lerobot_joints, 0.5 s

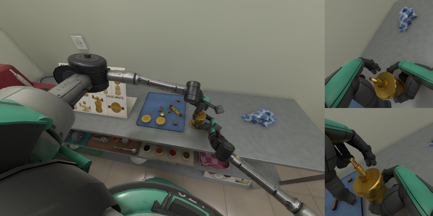R joints 29 39 -67 102 -27 -34 148, 495 -6 42, 36 79 -49, 91 -42 0, 49, tips 15 13 124, 24 76 125, 6 78 125, -10 43 56, -22 42 51. L joints 85 32 -101 104 46 -56 64, 496 0 110, 0 0 -100, -92 39 0, 77, tips 15 -1 124, 24 -93 125, 7 -93 125, -10 -40 66, -22 -39 59. Torso joints 308. Base. Head 23 46. Camera 102 32 560, 59 27 -76, 39 -92 -2
{"right_j1.pos": 29.3, "right_j2.pos": 38.9, "right_j3.pos": -67.4, "right_j4.pos": 102.0, "right_j5.pos": -27.1, "right_j6.pos": -34.0, "right_j7.pos": 147.9, "right_grip.pos": 52, "right_thumb_x.pos": 14.9, "right_thumb_y.pos": 12.7, "right_thumb_z.pos": 124.4, "right_index_x.pos": 23.9, "right_index_y.pos": 76.3, "right_index_z.pos": 125.1, "right_middle_x.pos": 5.8, "right_middle_y.pos": 78.1, "right_middle_z.pos": 125.4, "right_ring_x.pos": -10.3, "right_ring_y.pos": 43.2, "right_ring_z.pos": 56.0, "right_little_x.pos": -22.0, "right_little_y.pos": 41.8, "right_little_z.pos": 51.0, "left_j1.pos": 85.3, "left_j2.pos": 32.1, "left_j3.pos": -100.9, "left_j4.pos": 103.7, "left_j5.pos": 45.7, "left_j6.pos": -56.3, "left_j7.pos": 64.5, "left_grip.pos": 80, "left_thumb_x.pos": 15.0, "left_thumb_y.pos": -1.2, "left_thumb_z.pos": 124.2, "left_index_x.pos": 23.9, "left_index_y.pos": -92.6, "left_index_z.pos": 125.4, "left_middle_x.pos": 6.6, "left_middle_y.pos": -92.7, "left_middle_z.pos": 125.4, "left_ring_x.pos": -9.7, "left_ring_y.pos": -40.5, "left_ring_z.pos": 65.7, "left_little_x.pos": -21.6, "left_little_y.pos": -39.4, "left_little_z.pos": 59.5, "t1.pos": 307.6, "forward.pos": 0.0, "left.pos": 0.0, "turn_left.pos": 0.0, "pan.pos": 23.0, "tilt.pos": 45.8}

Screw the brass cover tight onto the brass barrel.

{"right_j1.pos": 29.2, "right_j2.pos": 39.0, "right_j3.pos": -67.4, "right_j4.pos": 102.2, "right_j5.pos": -27.1, "right_j6.pos": -34.0, "right_j7.pos": 148.0, "right_grip.pos": 36, "right_thumb_x.pos": 19.1, "right_thumb_y.pos": 50.6, "right_thumb_z.pos": 114.4, "right_index_x.pos": 21.9, "right_index_y.pos": 56.2, "right_index_z.pos": 120.2, "right_middle_x.pos": 5.4, "right_middle_y.pos": 60.0, "right_middle_z.pos": 120.4, "right_ring_x.pos": -10.6, "right_ring_y.pos": 42.8, "right_ring_z.pos": 55.5, "right_little_x.pos": -21.3, "right_little_y.pos": 41.0, "right_little_z.pos": 51.6, "left_j1.pos": 78.6, "left_j2.pos": 13.0, "left_j3.pos": -94.2, "left_j4.pos": 89.6, "left_j5.pos": 42.5, "left_j6.pos": -99.4, "left_j7.pos": 116.0, "left_grip.pos": 80, "left_thumb_x.pos": 14.7, "left_thumb_y.pos": -1.0, "left_thumb_z.pos": 124.2, "left_index_x.pos": 23.9, "left_index_y.pos": -92.8, "left_index_z.pos": 125.4, "left_middle_x.pos": 6.6, "left_middle_y.pos": -92.7, "left_middle_z.pos": 125.4, "left_ring_x.pos": -9.8, "left_ring_y.pos": -40.5, "left_ring_z.pos": 65.3, "left_little_x.pos": -21.4, "left_little_y.pos": -39.4, "left_little_z.pos": 59.6, "t1.pos": 307.7, "forward.pos": 0.0, "left.pos": -0.1, "turn_left.pos": 0.0, "pan.pos": 23.0, "tilt.pos": 45.8}
